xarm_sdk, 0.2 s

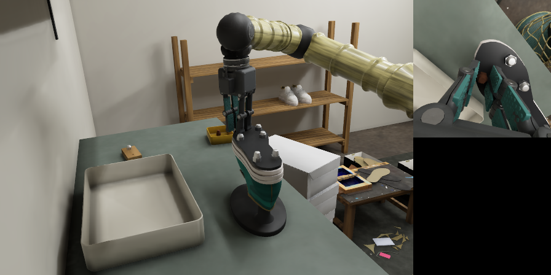R 591 -207 206, 0 -1 -100, -77 63 -1, 22. Base. Camera 581 648 517, 10 -92 -37, -99 -8 -7
arm.set_servo_cartesian([590.7, -207.5, 206.2, -179.7, -0.6, -129.4])
arm.set_gripper_position(163)
base.move(0.0, 0.0, 0.0)

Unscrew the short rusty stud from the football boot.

arm.set_servo_cartesian([590.8, -207.1, 206.0, -179.7, -0.6, -129.5])
arm.set_gripper_position(203)
base.move(-0.1, 0.0, 0.0)
